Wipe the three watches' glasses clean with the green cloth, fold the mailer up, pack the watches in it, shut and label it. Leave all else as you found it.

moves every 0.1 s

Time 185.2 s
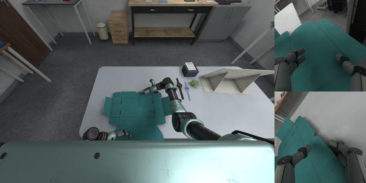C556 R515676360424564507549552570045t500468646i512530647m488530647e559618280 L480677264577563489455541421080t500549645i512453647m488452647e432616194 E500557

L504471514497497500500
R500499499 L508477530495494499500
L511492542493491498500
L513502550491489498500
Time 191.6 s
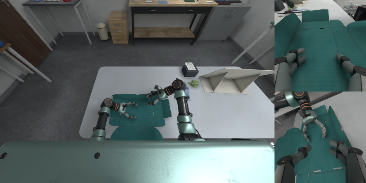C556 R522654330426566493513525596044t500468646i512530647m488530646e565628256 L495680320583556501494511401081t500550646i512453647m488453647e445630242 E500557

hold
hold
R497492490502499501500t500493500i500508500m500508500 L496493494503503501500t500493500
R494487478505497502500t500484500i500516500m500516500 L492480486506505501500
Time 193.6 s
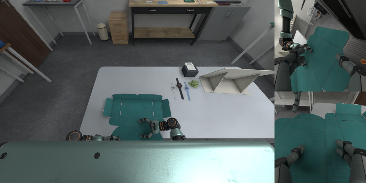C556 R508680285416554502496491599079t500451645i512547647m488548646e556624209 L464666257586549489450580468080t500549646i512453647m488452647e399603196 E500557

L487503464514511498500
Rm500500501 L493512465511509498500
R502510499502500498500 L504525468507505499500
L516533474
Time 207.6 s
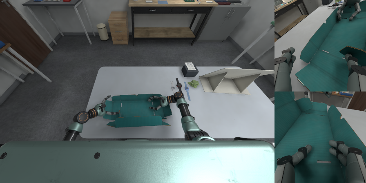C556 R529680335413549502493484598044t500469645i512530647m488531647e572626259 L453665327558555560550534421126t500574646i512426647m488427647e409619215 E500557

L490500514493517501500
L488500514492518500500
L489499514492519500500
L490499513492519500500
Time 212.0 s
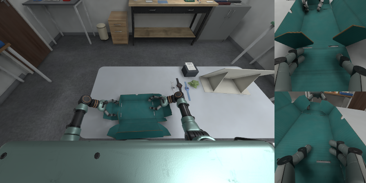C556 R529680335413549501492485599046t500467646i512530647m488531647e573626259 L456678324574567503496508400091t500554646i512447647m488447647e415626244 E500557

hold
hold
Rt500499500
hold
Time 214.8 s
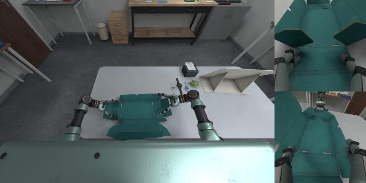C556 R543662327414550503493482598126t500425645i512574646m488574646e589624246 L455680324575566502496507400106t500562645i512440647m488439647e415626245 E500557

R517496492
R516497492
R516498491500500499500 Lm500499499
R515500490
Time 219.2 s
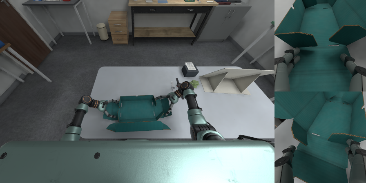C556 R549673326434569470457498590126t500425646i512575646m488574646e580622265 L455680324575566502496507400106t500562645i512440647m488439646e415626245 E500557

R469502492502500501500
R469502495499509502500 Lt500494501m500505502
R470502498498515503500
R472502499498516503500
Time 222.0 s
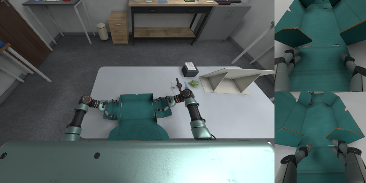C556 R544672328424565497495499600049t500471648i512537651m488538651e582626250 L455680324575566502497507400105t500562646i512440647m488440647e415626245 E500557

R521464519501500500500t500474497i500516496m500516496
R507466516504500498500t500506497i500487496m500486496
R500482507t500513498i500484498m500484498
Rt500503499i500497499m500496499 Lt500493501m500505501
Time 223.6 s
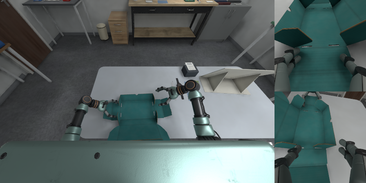C556 R542652336433573511496481598098t500442646i512557647m488557647e584625252 L455680324575566502497507400103t500560645i512440647m488441647e415626245 E500557

R490489504506500496500
Lm500499500
Lt500504500
hold
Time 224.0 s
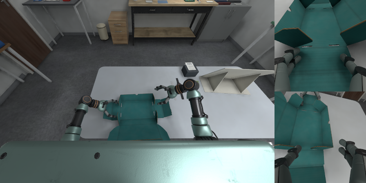C556 R540651337434574513496479598098t500442646i512557647m488557647e581625252 L455680324575566502497507400103t500561645i512440647m488441647e415626245 E500557

Lm500498500
R499499499
R499498498 Lm500497500
hold
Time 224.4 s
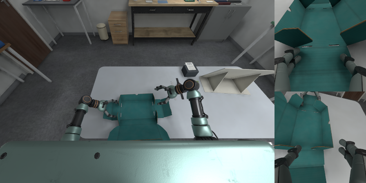C556 R540651337434574513496479598098t500442646i512557647m488557647e581625252 L455680324575566502496507400103t500561646i512440647m488441647e415626245 E500557

hold
Lt500505500m500496500
hold
R495500501
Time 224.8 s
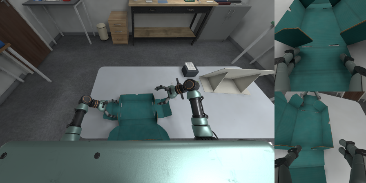C556 R540651337434574513496479598098t500442646i512557647m488557647e581625252 L455680324575566502497507400104t500561646i512440647m488440647e415626245 E500557

R477506507 L500508496t500505499
R459512513 Lm500496500
R450516516 Lm500496499
R454519515500501499500 Lm500497499
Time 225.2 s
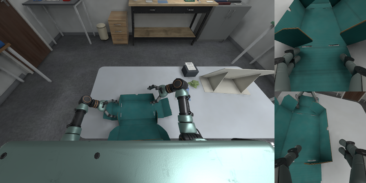C556 R525656342434574513496479598098t500442646i512557647m488557647e565628256 L455680324575566502497507400104t500561646i512440647m488439647e415626244 E500557

R471525509 Lt500506499
R488530503
R499532499
R500532497
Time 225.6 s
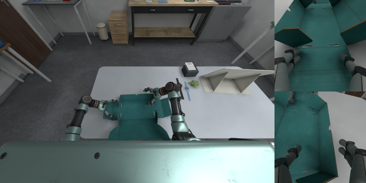C556 R519668344434574513496479598098t500442646i512557647m488557647e557628257 L455680324575566502496507400105t500561646i512440647m488439646e415626245 E500557

R500527494
R500522492 Lm500499500
R501520493
R501517496t500507500i500501500m500497500 Lt500507499
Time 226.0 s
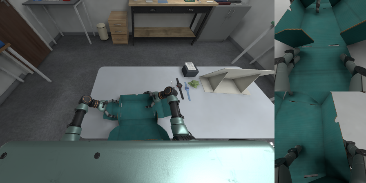C556 R520677341434574514496479598099t500442646i512558647m488558647e557628254 L455680324575566502496507400105t500561646i512440647m488439646e415626245 E500557

R501511495500500500500t500514500m500501500
R501508492
R501507492t500511500 Lt500507498
R501507492 Lm500501500
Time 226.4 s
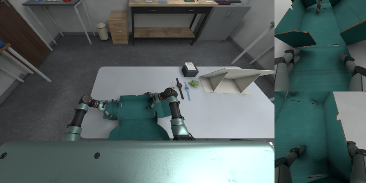C556 R520678340434574513496479598092t500451645i512559647m488561646e558629254 L456680324575566502497507400105t500561645i512440647m488438646e415626245 E500557

R500507491m500498500 Lt500508498
R501507490t500501501i500494501m500491502
R501508489t500514500i500482501m500479502
R501508488t500526496i500470500m500468501
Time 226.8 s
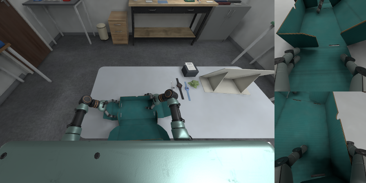C556 R520678337435574514496478597082t500457645i512555647m488558646e558629250 L456680324575566502497507400105t500562645i512440647m488439646e415626245 E500557

R500508487t500525496 Lt500507499
R500507489t500520494i500477497m500477498
Rt500489503i500493499m500496500 Lt500503500
R499502495i500496499 Lt500500501
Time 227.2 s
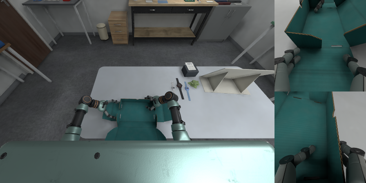C556 R520680334435574514496478598036t500480642i512535646m488531646e557630247 L455680323575567502496507400111t500568644i512440647m488440646e415626244 E500557

R499501497t500485504i500498500 Lt500498502
Rt500486503 Lt500496502
R500499500500500500500t500484503i500497500 L500500500500500500500t500495502
Rt500483503 Lt500494502m500500501
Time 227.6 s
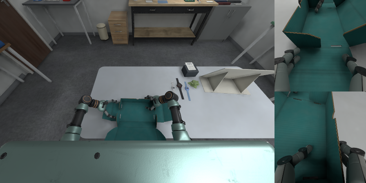C556 R520679334434574514497479598048t500469645i512535647m488534647e558629247 L455680323575567500495506400109t500565646i512440647m488439646e415626245 E500557

R500501499t500484502i500497500 Lt500494501
Rt500487501i500497500 Lt500496500
Lt500496500
hold
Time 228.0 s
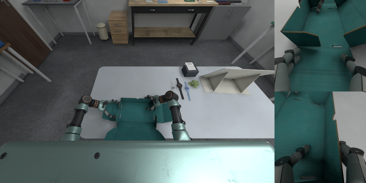C556 R520678334434574514497479598053t500463645i512534647m488534647e558629247 L455680323575566501495507400107t500563645i512440647m488439647e415626245 E500557

R500507496 L501503500501499500500t500497500
R501511494t500492501 L501506500502498501500m500501500
R501512494499499499500i500499500 L501507499
L501508499t500496501
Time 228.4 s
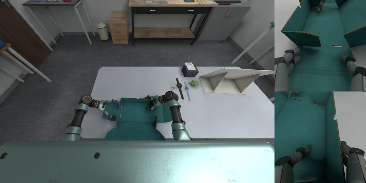C556 R520679335434574513496479598052t500465645i512535647m488534647e558630248 L455680324574567502496507400106t500563645i512440647m488439647e415626245 E500557

R501511496 Lt500496501
Ri500497499 Lm500502500
R501511496501500499500 L501507500t500495502
R501511498i500496499 L501507501m500502500 B499500500
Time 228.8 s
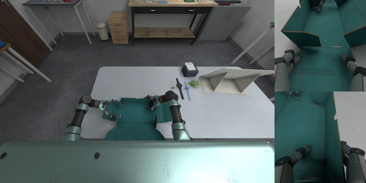C556 R520679335434574513497480598051t500466645i512535647m488534647e558629248 L455680324575567502496507400107t500563645i512440647m488439646e415626246 E500557

R501511500t500489502 L501507503 B497501499
R501511503501499498500 L501507505502498501500 B494502498
R501511506 L501507507t500494501 B492502496
R500511508i500496500 L500507509 B489503496
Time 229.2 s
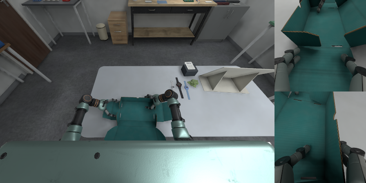C556 R520679337434574512496480598052t500465645i512535646m488534647e558629251 L455680326574567502497507400107t500563645i512440647m488439646e416626247 E500557

R501511510501499499500 L501507511502498500500t500493502 B487503495
R501511512501498499500i500496500 L501507513 B486504495
R500511512 L501507513502497501500m500503501 B486504494
R501511513502498499500 L501507514 B485505494
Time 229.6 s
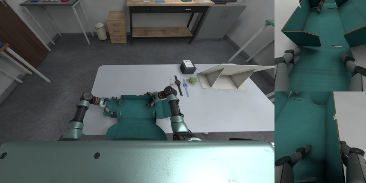C556 R520679343434574511494480598051t500465645i512534647m488534647e558628259 L455680331575567503498507400106t500563646i512440647m488439646e417626252 E500557

R500511513 L501508514 B484504494
R500511512t500490502 L501508513502498501500 B485504495
R500511510501499498500i500495499 L501508512502498501500t500492501 B487504495
R500511509 L501508511502498501500 B488504495
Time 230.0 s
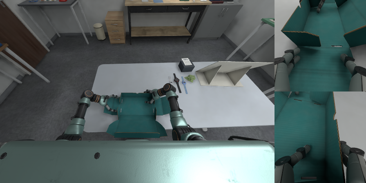C556 R520679349433574511493480598051t500466645i512535647m488534647e558626265 L455680336574567504499506400106t500562646i512440647m488438646e418625257 E500557

R500511507501499499500 L500508509m500504501 B490502496
R500511504 L500508506502498501500 B493501498
R501511501 L501508504 B496501499
Lm500505501
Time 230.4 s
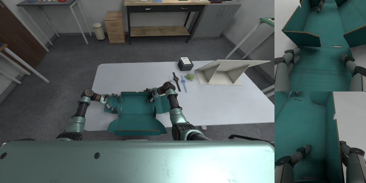C556 R519679352433574510492480598051t500466645i512534647m488534647e558625268 L455680339574567505501507400105t500562645i512440647m488438646e418625259 E500557

hold
Lm500505501
hold
Lm500505501
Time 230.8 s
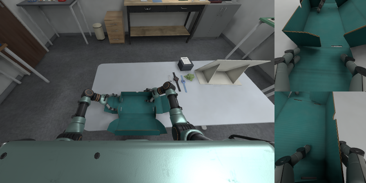C556 R520679352433574510492480598051t500466645i512534647m488534647e558624268 L455680339574567505501507400106t500562645i512440647m488439646e419625259 E500557

hold
Lm500506501
Lt500492502
hold
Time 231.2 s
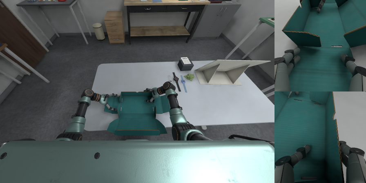C556 R520679352433574510492480598051t500466645i512534646m488534647e558624268 L455680339574567505501507400106t500562645i512440647m488439646e419625259 E500557

hold
R500505501500500500500 L500503501500500500500
R500509501t500498502i500498500m500497500 L500506501
R500510500t500509499i500492499m500492499 Lt500493501
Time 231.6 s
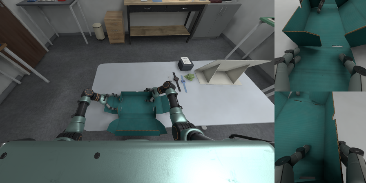C556 R519679352433574509492481598051t500464646i512533646m488532647e558624269 L455680339575566505501506400101t500558646i512440647m488441646e418625259 E500557

Rt500523494i500485497m500484496 L501507499t500496500
R500510497t500531489i500477494m500479494 Lt500497500
Rt500521493i500483496m500487496 Lt500498500
R500504497t500508499i500486498m500490499 Lt500499501
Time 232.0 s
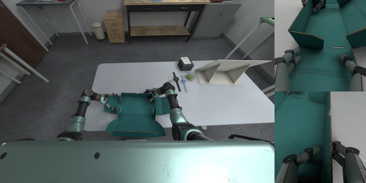C557 R519681352433574510492480598009t500491638i512519644m488516642e558624268 L455680339575566505500507400101t500559646i512440647m488442647e418625258 E500557

Rt500478508i500512504m500517505 Lt500499501
Ri500515504m500521505 Lm500501501
R500502496t500479505i500516502m500521503 Lt500499500
Rt500480504i500505500m500505500 Lt500501500m500501501
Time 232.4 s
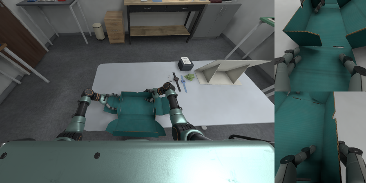C556 R519680352433574511492479597037t500480642i512534647m488535647e558624267 L455680339575566505500507400100t500558646i512440647m488442647e419625259 E500557

R500501501500500500500t500480504i500499499m500498499 L500500500500500500500m500500501
R500501501t500479504 Lt500502500
Rt500480504m500497500 Lt500503499
Rt500483503 Lm500499500
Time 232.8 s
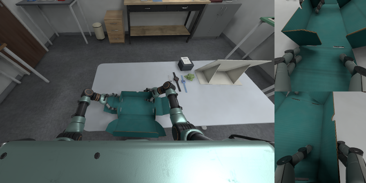C557 R519679353433573511493479597045t500470645i512532647m488531647e558624267 L455679339575566505500507400102t500560646i512440647m488442648e419625258 E500557

Rt500484502i500499500 Lm500498500
Lm500498499
Lm500498499
R501508493 L500501499m500497499
